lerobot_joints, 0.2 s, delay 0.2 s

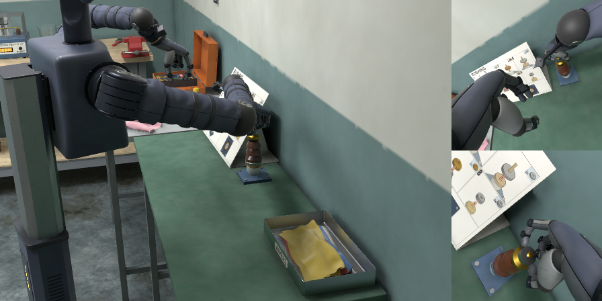R joints 69 5 -79 72 37 -69 57, 633 75 161, 1 1 -100, 98 21 1, 8, tips 2 30 106, 31 63 107, 6 44 75, -10 40 67, -21 39 60. L joints 117 64 -98 139 75 -80 77, 422 199 363, 0 -5 -100, -100 0 0, 33, tips 16 -22 125, 24 -71 126, 6 -71 126, -10 -40 66, -22 -39 59. Torso joints 817. Base. Camera -378 -1454 843, 47 80 -37, 86 -51 -2
{"right_j1.pos": 69.1, "right_j2.pos": 5.0, "right_j3.pos": -78.7, "right_j4.pos": 71.6, "right_j5.pos": 36.7, "right_j6.pos": -69.4, "right_j7.pos": 57.3, "right_grip.pos": 9, "right_thumb_x.pos": 1.8, "right_thumb_y.pos": 30.4, "right_thumb_z.pos": 106.2, "right_index_x.pos": 31.1, "right_index_y.pos": 63.4, "right_index_z.pos": 107.2, "right_middle_x.pos": 6.1, "right_middle_y.pos": 44.1, "right_middle_z.pos": 75.2, "right_ring_x.pos": -9.5, "right_ring_y.pos": 40.4, "right_ring_z.pos": 67.0, "right_little_x.pos": -20.8, "right_little_y.pos": 39.4, "right_little_z.pos": 60.0, "left_j1.pos": 117.1, "left_j2.pos": 64.4, "left_j3.pos": -97.8, "left_j4.pos": 138.6, "left_j5.pos": 75.2, "left_j6.pos": -80.3, "left_j7.pos": 77.2, "left_grip.pos": 35, "left_thumb_x.pos": 15.5, "left_thumb_y.pos": -22.4, "left_thumb_z.pos": 124.6, "left_index_x.pos": 23.5, "left_index_y.pos": -70.7, "left_index_z.pos": 125.6, "left_middle_x.pos": 6.3, "left_middle_y.pos": -70.8, "left_middle_z.pos": 125.5, "left_ring_x.pos": -9.8, "left_ring_y.pos": -40.0, "left_ring_z.pos": 65.9, "left_little_x.pos": -21.6, "left_little_y.pos": -39.0, "left_little_z.pos": 59.4, "t1.pos": 817.1, "forward.pos": 0.0, "left.pos": 0.0, "turn_left.pos": 0.0}

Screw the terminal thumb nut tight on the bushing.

{"right_j1.pos": 69.1, "right_j2.pos": 5.0, "right_j3.pos": -78.7, "right_j4.pos": 71.5, "right_j5.pos": 36.7, "right_j6.pos": -69.3, "right_j7.pos": 57.3, "right_grip.pos": 0, "right_thumb_x.pos": 9.4, "right_thumb_y.pos": 33.7, "right_thumb_z.pos": 105.4, "right_index_x.pos": 25.5, "right_index_y.pos": 59.8, "right_index_z.pos": 105.4, "right_middle_x.pos": 6.1, "right_middle_y.pos": 44.1, "right_middle_z.pos": 74.4, "right_ring_x.pos": -9.6, "right_ring_y.pos": 40.5, "right_ring_z.pos": 66.2, "right_little_x.pos": -20.6, "right_little_y.pos": 39.3, "right_little_z.pos": 60.0, "left_j1.pos": 117.1, "left_j2.pos": 64.4, "left_j3.pos": -97.8, "left_j4.pos": 138.5, "left_j5.pos": 75.2, "left_j6.pos": -80.3, "left_j7.pos": 77.2, "left_grip.pos": 35, "left_thumb_x.pos": 15.4, "left_thumb_y.pos": -22.1, "left_thumb_z.pos": 124.6, "left_index_x.pos": 23.9, "left_index_y.pos": -71.2, "left_index_z.pos": 125.6, "left_middle_x.pos": 6.3, "left_middle_y.pos": -70.8, "left_middle_z.pos": 125.5, "left_ring_x.pos": -9.9, "left_ring_y.pos": -40.5, "left_ring_z.pos": 65.7, "left_little_x.pos": -21.2, "left_little_y.pos": -39.2, "left_little_z.pos": 59.1, "t1.pos": 817.1, "forward.pos": 0.0, "left.pos": 0.0, "turn_left.pos": 0.0}
